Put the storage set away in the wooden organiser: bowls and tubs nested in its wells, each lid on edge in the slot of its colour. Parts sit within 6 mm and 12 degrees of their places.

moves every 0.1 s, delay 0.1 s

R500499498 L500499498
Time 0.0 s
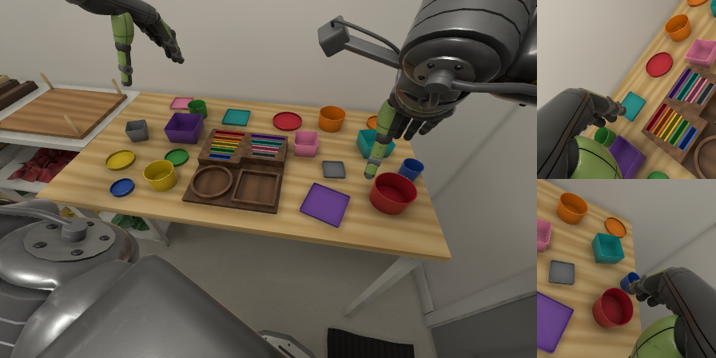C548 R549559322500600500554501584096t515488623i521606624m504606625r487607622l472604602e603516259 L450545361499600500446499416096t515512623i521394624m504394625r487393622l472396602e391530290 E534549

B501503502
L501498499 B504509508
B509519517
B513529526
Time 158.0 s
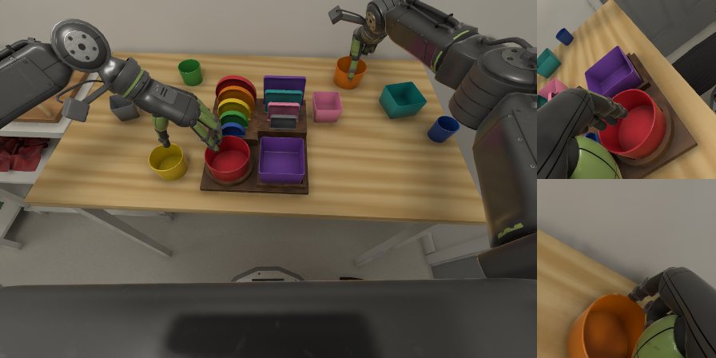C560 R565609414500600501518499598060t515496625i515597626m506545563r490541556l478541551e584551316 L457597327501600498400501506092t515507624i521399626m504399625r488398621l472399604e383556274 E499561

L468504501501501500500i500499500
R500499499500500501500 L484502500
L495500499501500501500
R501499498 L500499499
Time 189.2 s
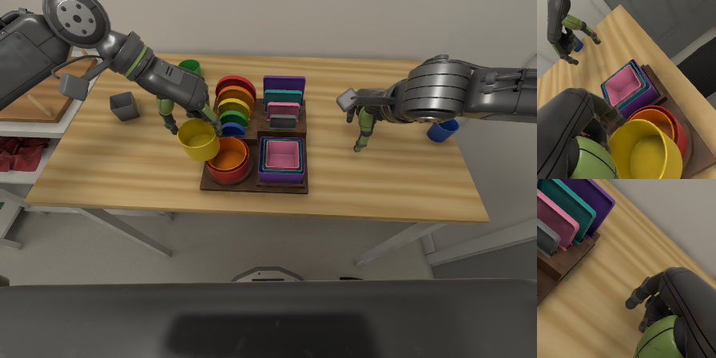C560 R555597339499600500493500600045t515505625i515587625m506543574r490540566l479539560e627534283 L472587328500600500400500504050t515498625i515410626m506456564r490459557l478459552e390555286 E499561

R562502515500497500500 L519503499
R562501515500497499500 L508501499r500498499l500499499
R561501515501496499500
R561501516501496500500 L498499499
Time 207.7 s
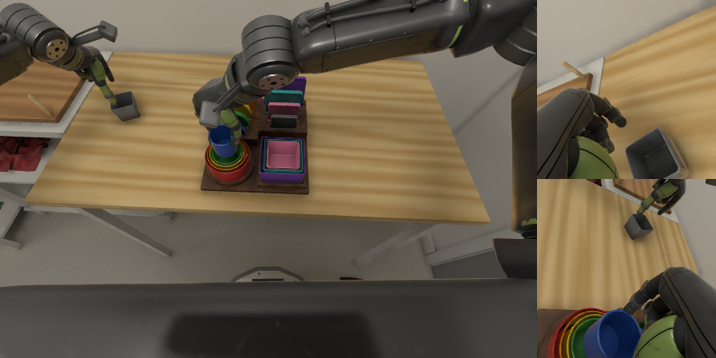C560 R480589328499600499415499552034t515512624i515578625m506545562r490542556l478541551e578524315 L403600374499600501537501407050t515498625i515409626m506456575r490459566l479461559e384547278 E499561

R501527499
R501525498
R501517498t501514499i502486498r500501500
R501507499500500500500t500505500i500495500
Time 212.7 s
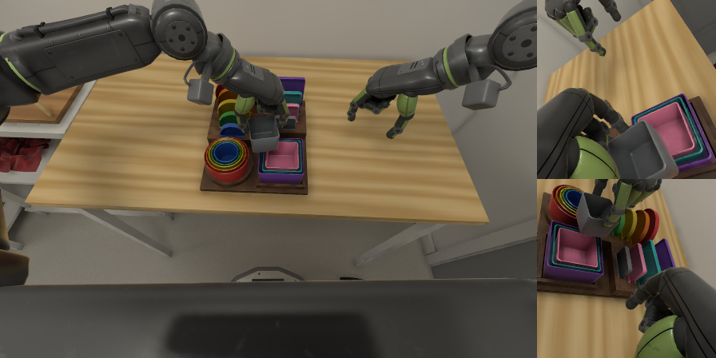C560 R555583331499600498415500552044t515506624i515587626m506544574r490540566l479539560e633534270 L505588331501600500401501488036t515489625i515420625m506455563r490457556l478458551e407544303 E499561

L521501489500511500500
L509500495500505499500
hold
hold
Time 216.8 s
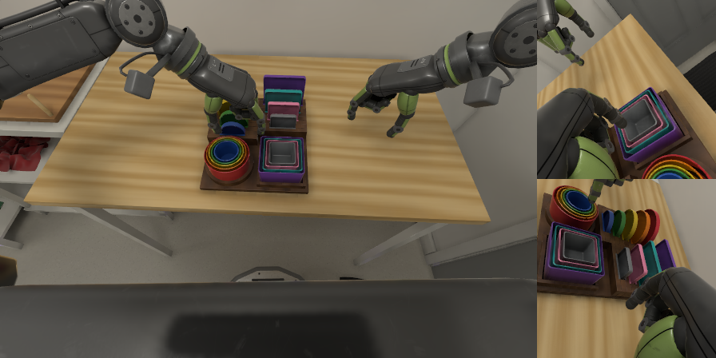C560 R554582331499600498415500552044t515506624i515587626m506544574r490540566l479539560e634534271 L489583327502600500400502503047t515496624i515411626m506457574r490460566l478461559e398545296 E499561

hold
L499499500
hold
hold
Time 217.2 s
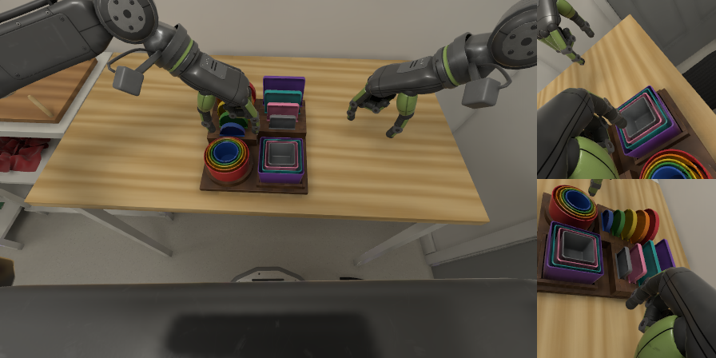C560 R554583331499600498415500552044t515506624i515587626m506544574r490540566l479539560e633534271 L488583326501600499400501503047t515496624i515411626m506457574r490460566l478460559e397544295 E499561

hold
hold
hold
hold
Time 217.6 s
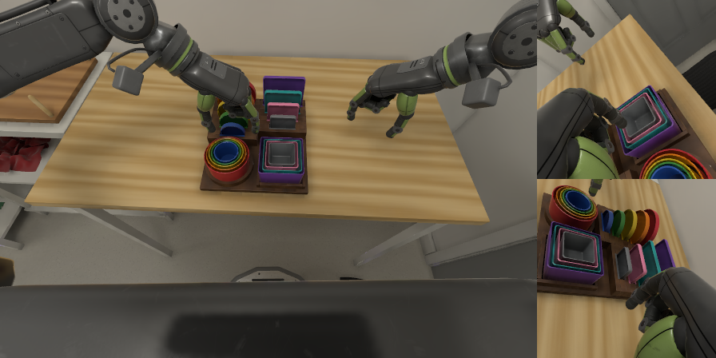C560 R554582331499600498415500552044t515506624i515587626m506544574r490540566l479539560e633534271 L488583327501600499400501503047t515496624i515411626m506457574r490460566l478460559e397544295 E499561

hold
hold
hold
hold
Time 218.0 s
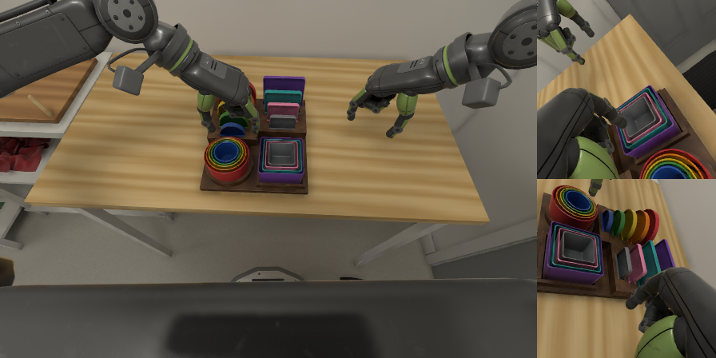C560 R554582331499600498415500552044t515506624i515587626m506544574r490540566l479539560e633534271 L488583327501600499400501503047t515496624i515411626m506457574r490460566l478460559e397544295 E499561

done
